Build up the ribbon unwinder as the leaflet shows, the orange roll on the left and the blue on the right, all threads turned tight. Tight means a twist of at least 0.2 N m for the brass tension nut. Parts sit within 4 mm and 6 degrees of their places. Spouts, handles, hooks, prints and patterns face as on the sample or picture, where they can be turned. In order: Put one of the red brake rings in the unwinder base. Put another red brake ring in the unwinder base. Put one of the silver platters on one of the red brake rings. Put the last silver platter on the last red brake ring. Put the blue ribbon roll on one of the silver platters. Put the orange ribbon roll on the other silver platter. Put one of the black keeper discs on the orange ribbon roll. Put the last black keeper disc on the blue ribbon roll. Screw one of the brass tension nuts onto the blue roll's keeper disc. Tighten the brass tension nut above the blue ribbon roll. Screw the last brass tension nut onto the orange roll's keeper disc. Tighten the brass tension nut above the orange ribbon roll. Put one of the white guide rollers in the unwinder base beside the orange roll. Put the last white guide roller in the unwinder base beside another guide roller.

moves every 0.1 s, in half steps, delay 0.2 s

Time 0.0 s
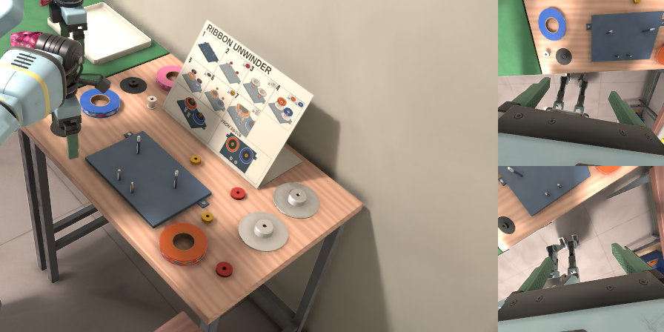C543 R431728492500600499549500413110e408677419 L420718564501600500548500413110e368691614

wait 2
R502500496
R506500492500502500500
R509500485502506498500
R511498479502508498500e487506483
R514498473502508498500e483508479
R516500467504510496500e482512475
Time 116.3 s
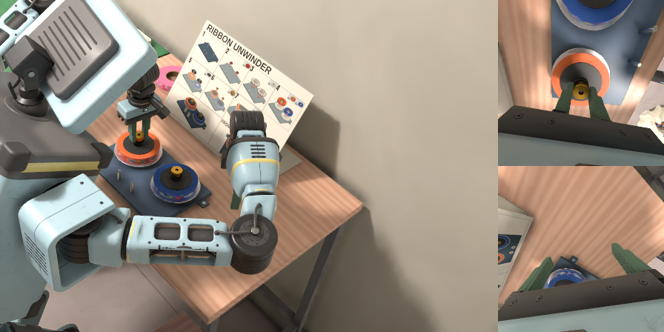C543 R530774513500600500507500400110e535733437 L463783562501600500420501440028e397708595

L502500502500614500500e498514506
L502500502500612500500
L502500502500612500500
L502500502500614500500
L502500502500614500500e498512504
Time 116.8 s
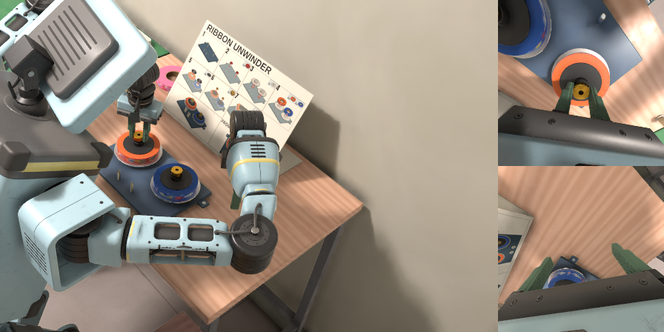C543 R530774513500600500507500400110e535733437 L463783562501600501406500534028e397712597

L502500502500614500500
L502500502500614500500
L502500502500612500500
L502500502500612500500e500508502
L502500502500614500500
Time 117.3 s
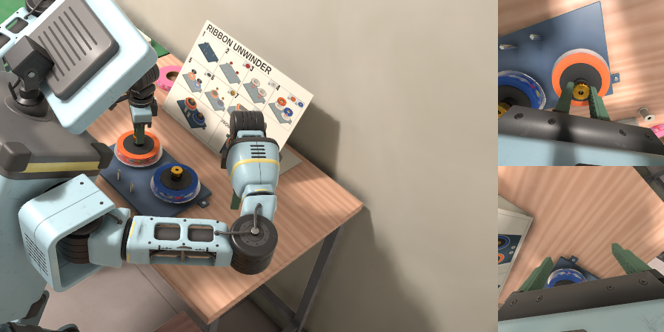C543 R530774513500600500507500400110e535733437 L463783562501600501483499598028e397717598

L502500502500614500500
L502500502500614500500
L502500502500614500500
L502500502500614500500e500506502
L502500502500612500500
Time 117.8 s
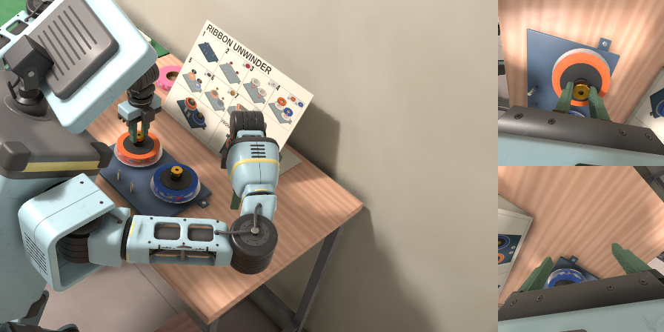C543 R530774513500600500507500400110e535733437 L463783562501600501576499565028e396720599

L502500502500612500500
L502500502500614500500
L502500502500614500500e502506500
L502500502500614500500
L502500502500614500500
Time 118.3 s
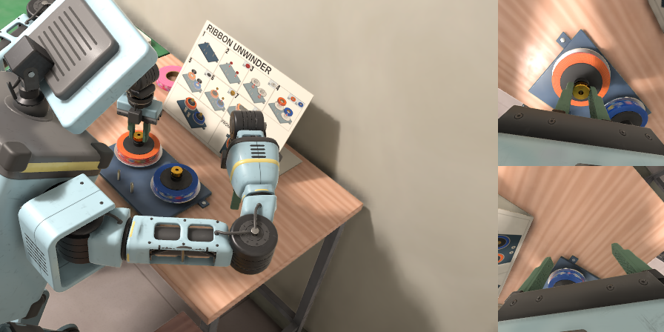C543 R530774513500600500507500400110e535733437 L463783562501600500594499467028e396723599

L502500502500614500500
L502500502500612498500e500502500
L502500502500612498500
L502500502500614498500
L502500502500606498500
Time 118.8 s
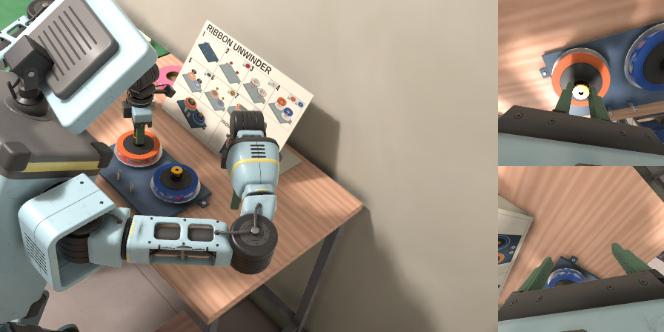C543 R530774513500600500507500400110e535733437 L463783562501600500519500402028e396725600

L502500502500568498500
hold
hold
hold
L502500502500500498510
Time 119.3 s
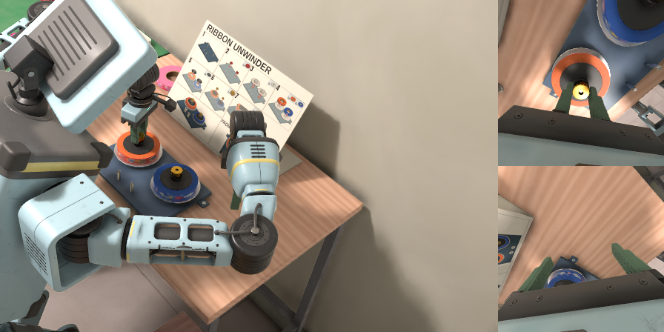C543 R530774513500600500507500400110e535733437 L463783562501600500460500409028e396727600

hold
hold
hold
L500500498500478500500
L500500498500434500500
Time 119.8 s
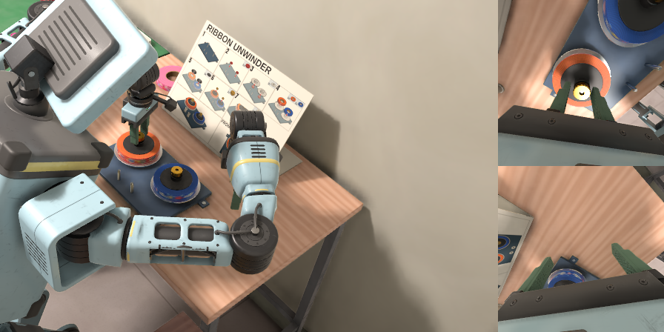C543 R530774513500600500507500400110e535733437 L464783562501600500460501409038e396727600

L500500500500404500500e502490498
L500500500500396500500
L500498500498394500500
L500498500498392500500e502492498
L500500502500392500500
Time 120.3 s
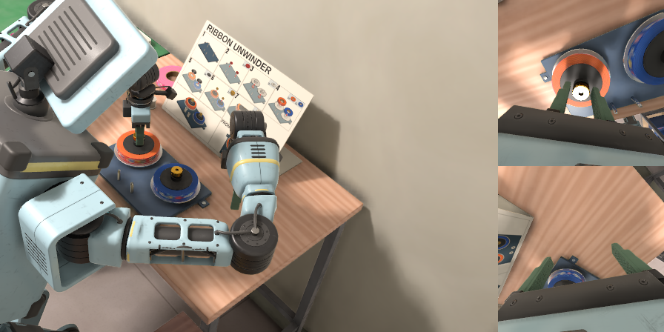C543 R530774513500600500507500400110e535733437 L464783562501600501528500404038e396725600

L500500500500394500500
L500500500500394500500e500486498
L500500500500392500500
L500500500500392500500
L500502500498392500500
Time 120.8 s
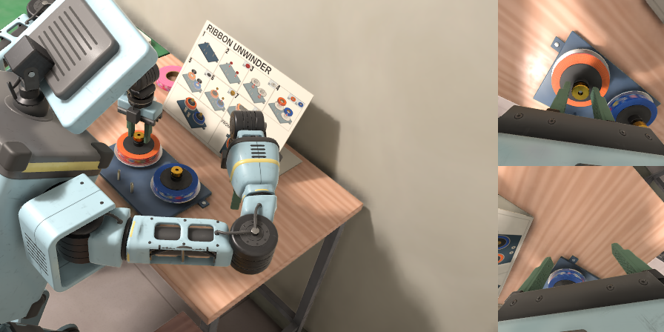C543 R530774513500600500507500400110e535733437 L464783562501600501596499471038e396723599

L500500500500394500500e500486500
L500500500500394500500
L500498500500394500500
L498500500500392500500
L500500500500392500500e502486496
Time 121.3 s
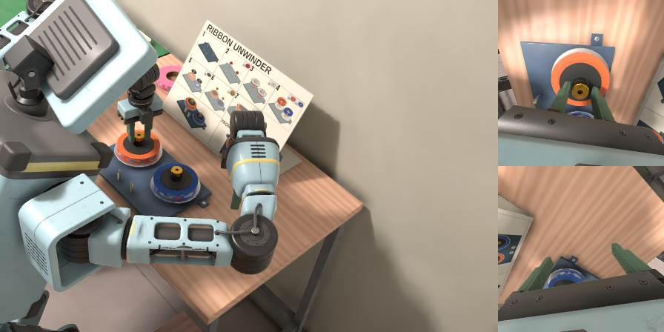C543 R530774513500600500507500400110e535733437 L464783562501600501576499565038e397720599

L500500500500394500500
L500500500500394500500
L500500500500394500500
L500500500500392500500e500484496
L500500500500392500500
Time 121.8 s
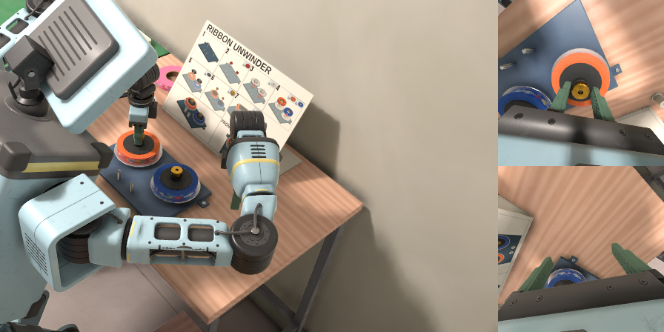C543 R530774513500600500507500400110e535733437 L463783562501600501488500599038e397718598

L500500498500392500500
L500498500500394500500
L500500500500394500500e500484496
L500500500500394500500
L500500500500394500500e504480492
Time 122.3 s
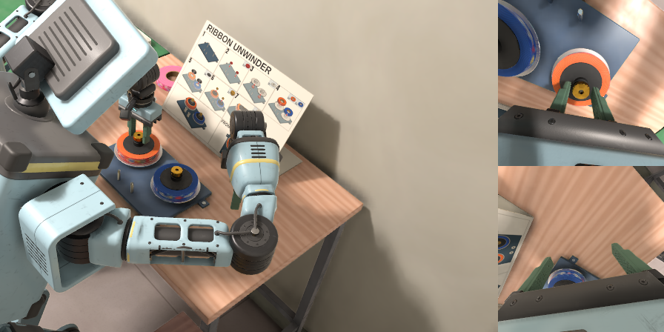C543 R530774513500600500507500400110e535733437 L463783562501600500410500544038e397714597

L500502500500392500500
L500500500500418500461
L500498500500466500500
L500500500500520500500
L502500500500568500500
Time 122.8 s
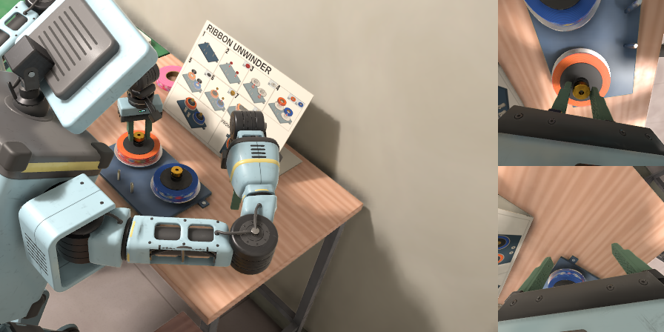C543 R530774513500600500507500400110e535733437 L463783562501600500408501461029e397710596

L502500500500598500500
L502500500500606500500e500512504
L502500500500606500500
L502500500500606500500
L502500500500606500500
